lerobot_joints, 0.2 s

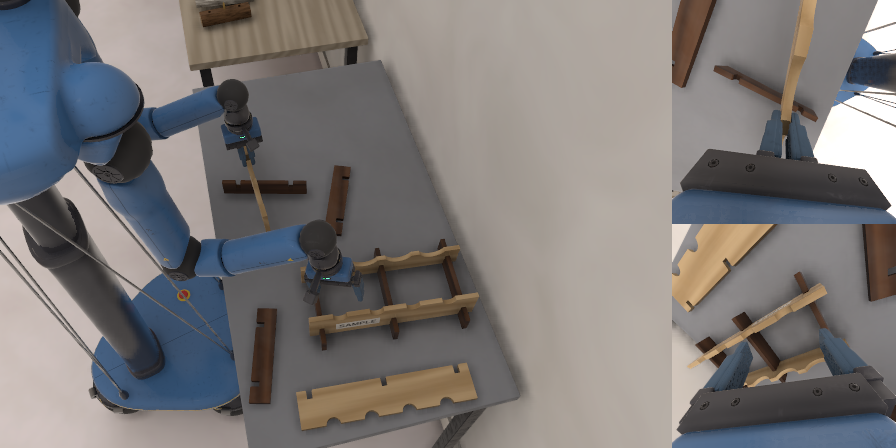R joints 33 0 118 -2 -106 -83, 396 -429 167, 16 -13 -98, -74 64 -21, 94. L joints -29 0 117 4 -114 108, 379 36 156, 2 -8 -100, -98 21 -4, 12. Torso joints 816. Base. Camera 76 -939 1383, 28 47 -84, 87 -49 2
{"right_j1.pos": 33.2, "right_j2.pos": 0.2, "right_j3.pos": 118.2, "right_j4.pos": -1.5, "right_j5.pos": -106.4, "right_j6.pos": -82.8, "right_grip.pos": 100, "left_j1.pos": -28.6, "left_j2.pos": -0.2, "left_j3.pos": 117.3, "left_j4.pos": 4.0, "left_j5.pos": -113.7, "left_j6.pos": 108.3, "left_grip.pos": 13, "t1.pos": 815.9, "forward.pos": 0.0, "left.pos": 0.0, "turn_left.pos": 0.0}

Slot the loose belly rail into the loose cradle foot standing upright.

{"right_j1.pos": 36.5, "right_j2.pos": 2.6, "right_j3.pos": 113.7, "right_j4.pos": -2.5, "right_j5.pos": -106.1, "right_j6.pos": -77.1, "right_grip.pos": 100, "left_j1.pos": -29.8, "left_j2.pos": -3.4, "left_j3.pos": 120.7, "left_j4.pos": 1.5, "left_j5.pos": -113.7, "left_j6.pos": 100.1, "left_grip.pos": 0, "t1.pos": 816.0, "forward.pos": 0.1, "left.pos": 0.1, "turn_left.pos": 0.0}
